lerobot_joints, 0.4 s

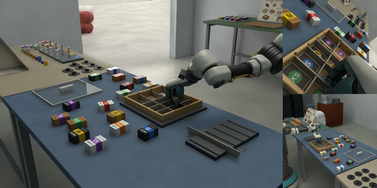R joints 19 26 72 -13 -82 79, 458 -541 31, 3 -3 -100, 10 -99 3, 0, tips 16 41 123, 21 56 124, 5 53 122, -10 40 66, -22 39 60. Torso joints 421. Base. Camera 1221 155 499, -60 -70 -38, -76 65 -2
{"j1.pos": 19.0, "j2.pos": 26.2, "j3.pos": 71.8, "j4.pos": -13.1, "j5.pos": -82.0, "j6.pos": 79.0, "grip.pos": 0, "thumb_x.pos": 16.0, "thumb_y.pos": 41.2, "thumb_z.pos": 123.3, "index_x.pos": 21.3, "index_y.pos": 55.5, "index_z.pos": 124.1, "middle_x.pos": 4.8, "middle_y.pos": 53.2, "middle_z.pos": 122.0, "ring_x.pos": -10.0, "ring_y.pos": 40.1, "ring_z.pos": 66.2, "little_x.pos": -21.7, "little_y.pos": 39.0, "little_z.pos": 59.7, "t1.pos": 421.0, "forward.pos": 0.0, "left.pos": 0.0, "turn_left.pos": 0.0}

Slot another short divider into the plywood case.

{"j1.pos": 18.9, "j2.pos": 26.4, "j3.pos": 72.3, "j4.pos": -12.9, "j5.pos": -82.3, "j6.pos": 78.8, "grip.pos": 0, "thumb_x.pos": 15.6, "thumb_y.pos": 44.2, "thumb_z.pos": 122.3, "index_x.pos": 21.3, "index_y.pos": 53.6, "index_z.pos": 123.6, "middle_x.pos": 4.8, "middle_y.pos": 51.7, "middle_z.pos": 121.5, "ring_x.pos": -10.1, "ring_y.pos": 40.3, "ring_z.pos": 66.0, "little_x.pos": -21.3, "little_y.pos": 39.0, "little_z.pos": 60.0, "t1.pos": 421.0, "forward.pos": 0.0, "left.pos": 0.2, "turn_left.pos": 0.0}
